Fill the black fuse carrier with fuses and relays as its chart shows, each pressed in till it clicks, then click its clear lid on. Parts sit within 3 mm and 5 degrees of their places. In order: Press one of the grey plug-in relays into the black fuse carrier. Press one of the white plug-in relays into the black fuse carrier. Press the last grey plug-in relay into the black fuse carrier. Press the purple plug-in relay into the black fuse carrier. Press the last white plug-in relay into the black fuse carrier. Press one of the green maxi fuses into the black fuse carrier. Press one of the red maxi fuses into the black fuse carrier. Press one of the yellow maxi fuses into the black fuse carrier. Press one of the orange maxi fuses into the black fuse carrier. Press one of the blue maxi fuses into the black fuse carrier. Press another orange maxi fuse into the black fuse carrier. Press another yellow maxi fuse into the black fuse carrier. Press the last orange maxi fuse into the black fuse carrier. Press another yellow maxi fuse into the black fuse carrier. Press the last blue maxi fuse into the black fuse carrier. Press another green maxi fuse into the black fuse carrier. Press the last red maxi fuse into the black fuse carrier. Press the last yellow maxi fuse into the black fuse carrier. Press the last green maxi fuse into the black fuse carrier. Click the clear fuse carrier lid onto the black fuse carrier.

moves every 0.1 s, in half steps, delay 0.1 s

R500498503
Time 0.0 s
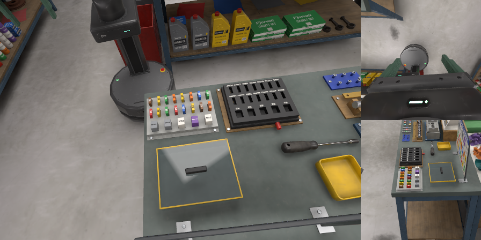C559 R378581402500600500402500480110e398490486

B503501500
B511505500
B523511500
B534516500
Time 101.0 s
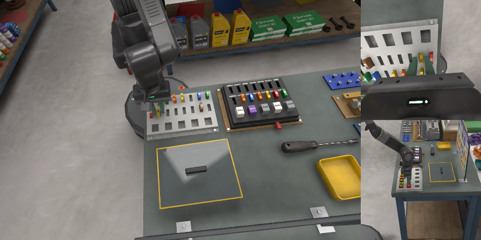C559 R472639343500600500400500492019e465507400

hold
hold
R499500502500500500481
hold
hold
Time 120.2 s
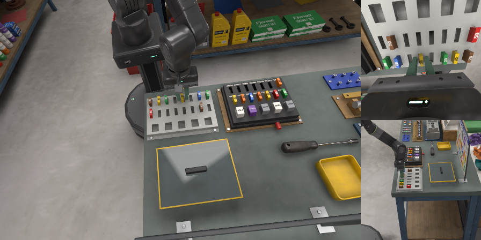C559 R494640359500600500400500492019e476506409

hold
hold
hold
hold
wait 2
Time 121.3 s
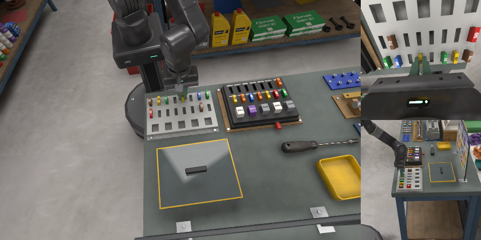C559 R494638359500600500400500492008e475504411

R503440502
R525432504
R552438506
R579460507
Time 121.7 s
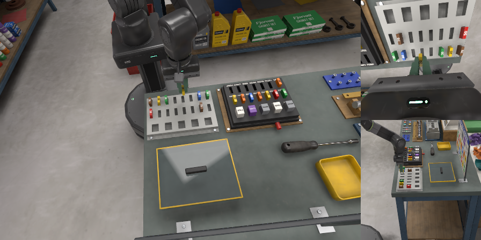C559 R498625359500600500400500492008e472500419

R596484508
R602496510
R602498510
R602498510
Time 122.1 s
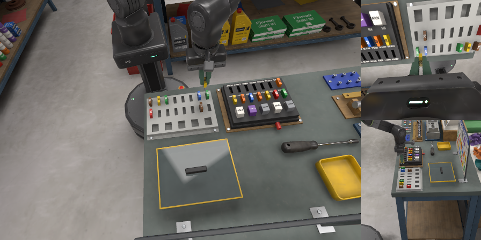C559 R519622361499600500400499492008e482504419

R601500509
R601500509
R601498509
R601498509
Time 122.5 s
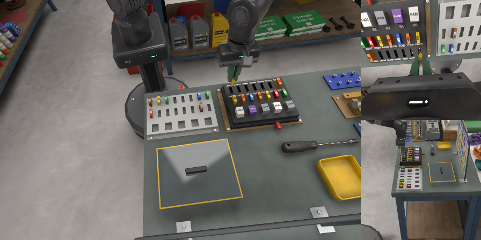C559 R543622362499600500400499492008e494511419

R599498510
R595502509
R585508509
R562520506
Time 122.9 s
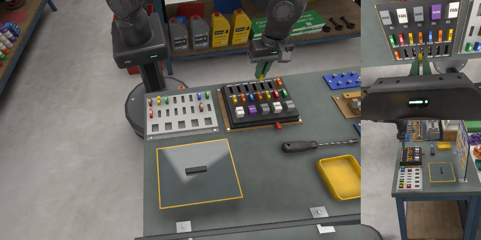C559 R565622364499600500400499492008e506520418

R539528503
R519526502
R505518504
R499508502
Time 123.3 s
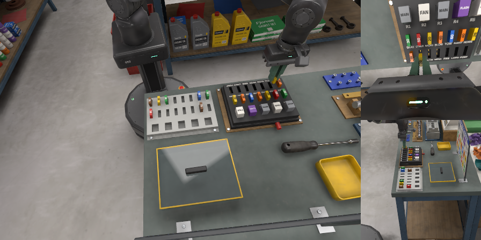C559 R573628364499600500400499492008e511525418

hold
R497498500
hold
hold
hold
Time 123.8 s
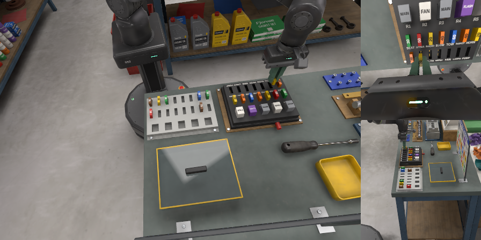C559 R573629364500600500400500492008e511525417

R496498502
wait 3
R497504500
R497512500
R499516502
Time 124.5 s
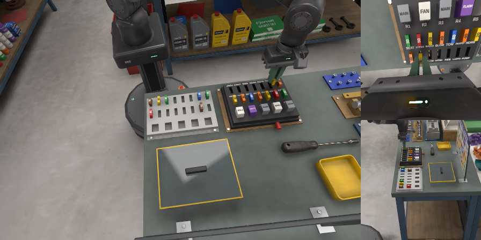C559 R572630364500600500400500492008e512526417

R498516503
R497518500
R497522500
R497520500
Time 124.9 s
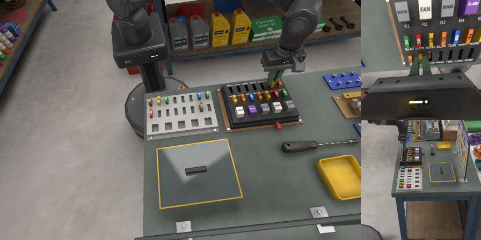C559 R573633364500600500400500491008e513527417

R497524500
hold
hold
R497508500
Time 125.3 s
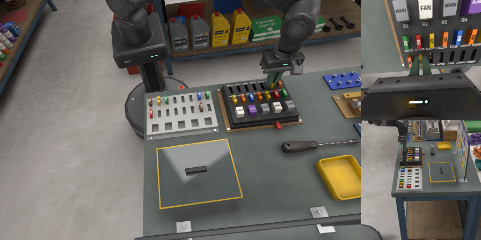C559 R573635364500600500400500491008e513528416

R497500500
R497498500
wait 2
R497498500500500500511
hold
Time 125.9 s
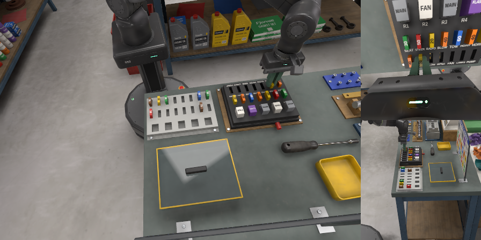C559 R573635364500600500400500491008e513528416

hold
hold
R498494503
R498484503
